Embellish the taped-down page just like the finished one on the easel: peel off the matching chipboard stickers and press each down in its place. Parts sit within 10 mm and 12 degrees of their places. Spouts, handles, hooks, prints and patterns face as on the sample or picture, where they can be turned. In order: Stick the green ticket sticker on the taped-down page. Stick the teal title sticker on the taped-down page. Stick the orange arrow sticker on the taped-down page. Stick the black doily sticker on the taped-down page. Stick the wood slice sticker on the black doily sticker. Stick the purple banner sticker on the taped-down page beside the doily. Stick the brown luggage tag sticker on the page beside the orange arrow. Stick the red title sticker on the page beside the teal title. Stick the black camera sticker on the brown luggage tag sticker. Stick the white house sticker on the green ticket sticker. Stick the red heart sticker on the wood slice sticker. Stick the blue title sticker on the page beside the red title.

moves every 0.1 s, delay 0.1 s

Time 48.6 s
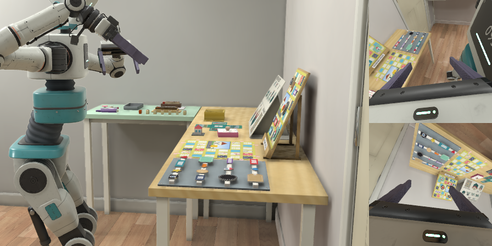C510 R469514603577563512482503598128e359509565 L436530710524566429405502470128e414531818

hold
B505500501
B518500504
B534500508
B545500510
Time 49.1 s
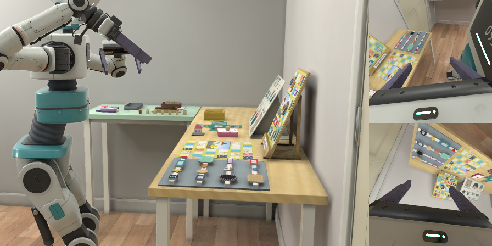C510 R474514604577563512481503598128e363509565 L440530712525566429405503469128e416531819

B547501510
B539501508
B524500505
hold
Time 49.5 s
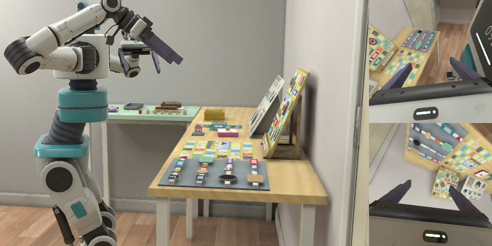C510 R496514611576563515479503598128e386509568 L459530717526566429406502466128e431531823

hold
hold
hold
hold
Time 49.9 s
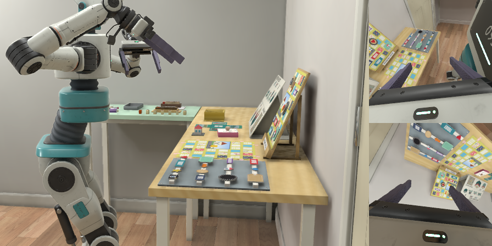C510 R495514611576563515479503598128e388509568 L458530717527566430406502466128e433531824

hold
hold
L500498504
L501495508500499500500
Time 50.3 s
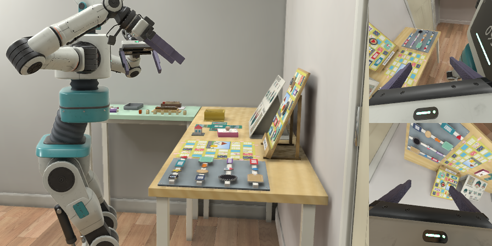C510 R496514611576563515479503598128e388509568 L459530717527566430406502466128e433531824

L502490515500497500500
L502486523500496500500
L503481531500495500500
L504477537500494500500
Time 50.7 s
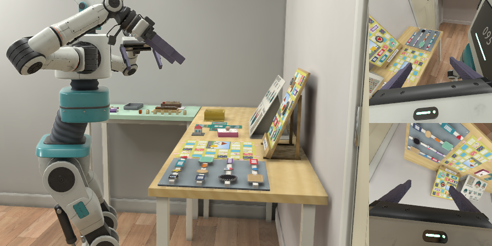C510 R496514611576563515479503598128e388509568 L460525725530566431408502462128e428529827

L504475540500494500500
L503476539500494500500
L502480533500495500500
L502484526500496500500
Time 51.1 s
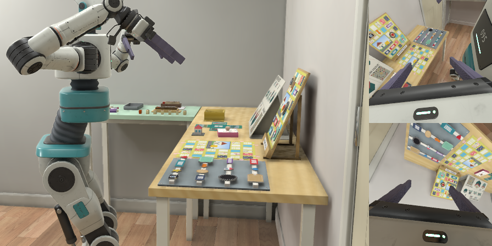C510 R496514611576563515479503598128e388509568 L461514742537565434411502454128e416525833

L502489517501497500500
L501494511
L501497505500499500500
hold
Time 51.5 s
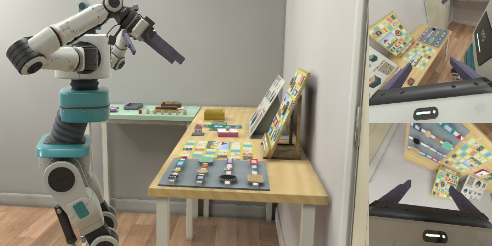C510 R496514611576563515479503598128e388509568 L462510749539566435413503451128e411523835

hold
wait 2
R501500502500499500500
R503501506500498500500
R506502509501497500500e505495499
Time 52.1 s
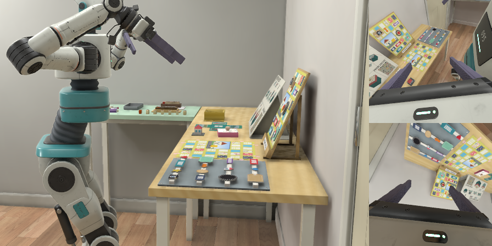C510 R496514611576563515478503598128e388509568 L462510749539565435413502450128e411522835

R508503513501495500500e508493499
R509503517502494500500e511494498
R510504522502493501500e514494496
R512506526503492501500e516490497
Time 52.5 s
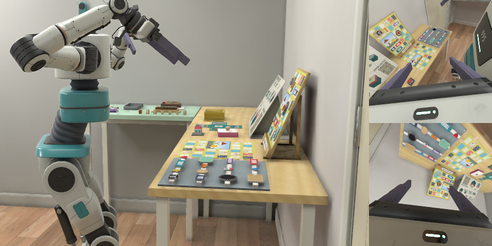C510 R499515617575563521472502596128e392507567 L462510749539566435413502450128e411523835

R513507529504490501500e517491497
R513508533505489501500e520492497
R512510536506489501500e523495497
R512512539507489501500e525497497
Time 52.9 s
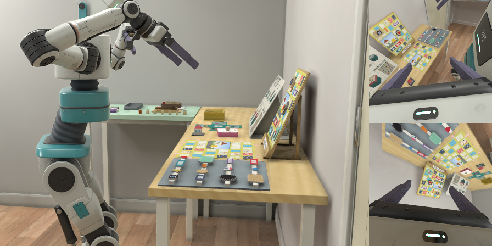C510 R505518629569563535458496591128e400503566 L462510749539566435413502450128e411523835

R511513542509489501500e527497499
R510514544511489502500e528500499
R509514545512489502500e530503500
R508515546514490503500e531508500
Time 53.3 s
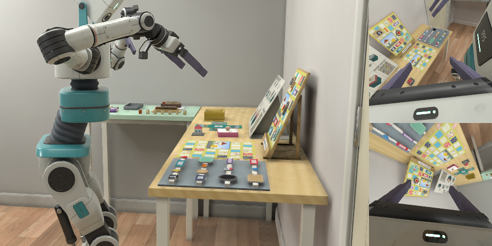C510 R510524647560559554444483581128e412502565 L462510749539566435413502450128e411522835

R506516545516491504500e530513501
R505516543517493504500e527516502
R505516541519495505500e527520504
R505516538520497506500e525524505
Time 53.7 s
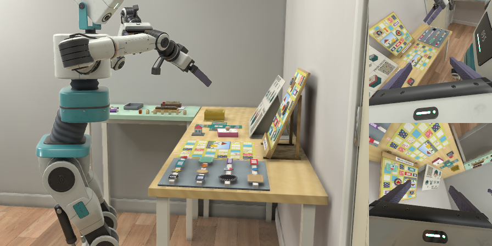C510 R513531667549547574435463566128e426508566 L462510749539566435413502450128e411522835

R506517533520500506500e521528507
R507519528521503507500e516534507
R508520523522506509500e512537508
R509520518523509510500e506540509
